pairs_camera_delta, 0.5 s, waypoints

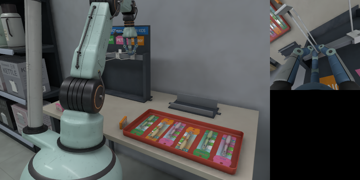R -26 -225 1133, 4 94 34, 4 -34 94, 0, tips 0 -6 147, 5 4 148, -6 4 147. Base. Camera 493, -3 -94 -34

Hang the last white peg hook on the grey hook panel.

position x=+0 y=+4 z=+1 rotation rx=+0.1 ry=+0.0 rz=+0.0 thumb thumb_x=+0 thumb_y=+8 thumb_z=-4 index index_x=-9 index_y=-7 index_z=-6 middle middle_x=+8 middle_y=-5 middle_z=-5 | base forward=+0 left=+0 turn_left=+0.0
